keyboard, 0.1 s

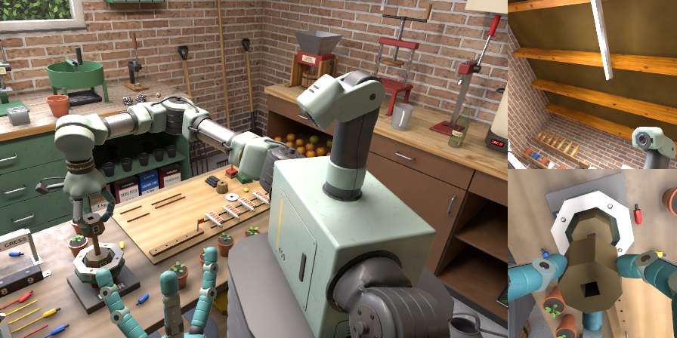R -390 582 757, 0 100 -1, 3 1 100, 44, tips 0 -31 146, 26 15 146, -26 15 146. L -98 338 340, -20 -82 53, 29 -57 -77, 142, tips 0 82 147, 71 -41 147, -71 -41 147. Base. Camera 813, 2 48 88, 100 -5 0

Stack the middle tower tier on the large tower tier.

R> a1 f17 w1 x15
